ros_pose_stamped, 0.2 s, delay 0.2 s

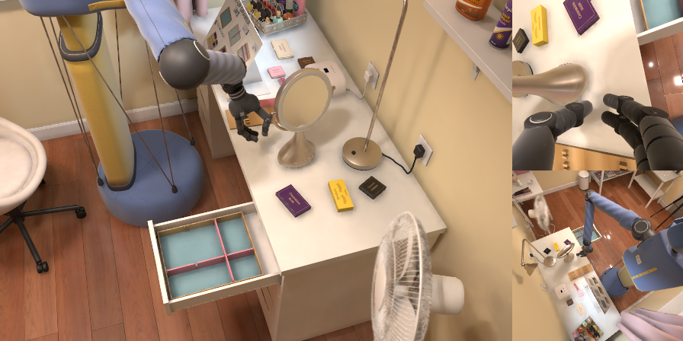R 497 -455 236, 39 -21 -90, -91 8 -42, 15, tips 0 -20 177, 15 18 178, -15 17 178. Base. Camera 291 -1693 1558, 10 62 -77, 99 -14 2
pose: {position: {x: 0.4972, y: -0.4546, z: 0.2360}, orientation: {x: -0.642, y: 0.732, z: -0.214, w: 0.080}}
gripper: {position: 0.0146}
thumb: {thumb_x: 0.0000, thumb_y: -0.0195, thumb_z: 0.1769}
index: {index_x: 0.0152, index_y: 0.0179, index_z: 0.1781}
middle: {middle_x: -0.0152, middle_y: 0.0172, middle_z: 0.1777}
base: {forward: 0.0000, left: 0.0000, turn_left: 0.000}

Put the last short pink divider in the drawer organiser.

pose: {position: {x: 0.5294, y: -0.4009, z: 0.2451}, orientation: {x: -0.800, y: 0.567, z: -0.189, w: 0.051}}
gripper: {position: 0.0149}
index: {index_x: 0.0152, index_y: 0.0180, index_z: 0.1781}
middle: {middle_x: -0.0152, middle_y: 0.0171, middle_z: 0.1777}
